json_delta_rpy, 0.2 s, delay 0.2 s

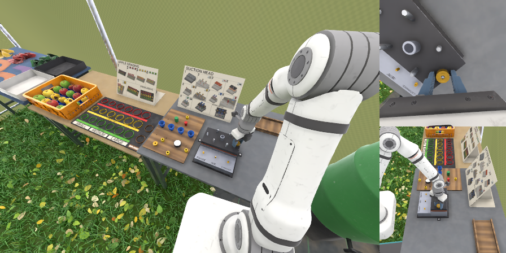R 472 46 103, 0 0 -100, 71 -70 0, 36. Base. Camera -2 173 737, 62 19 -76, 29 -96 0

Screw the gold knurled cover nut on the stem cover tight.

{"arm": {"rotation": {"roll": 0.0, "pitch": 0.0, "yaw": 22.6}}}
